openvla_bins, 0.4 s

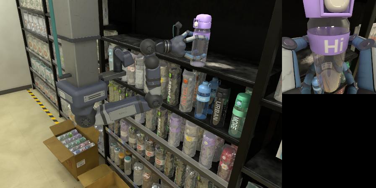R 277 -227 1024, 98 -7 19, 13 94 -32, 93, tips 0 -56 147, 53 2 147, 2 53 147, -53 -1 147. Base. Camera 1768, 2 -91 -42

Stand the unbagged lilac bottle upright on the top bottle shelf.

150 127 132 128 128 128 133 128 128 128 128 128 128 128 128 128 128 128 128 128 128 128
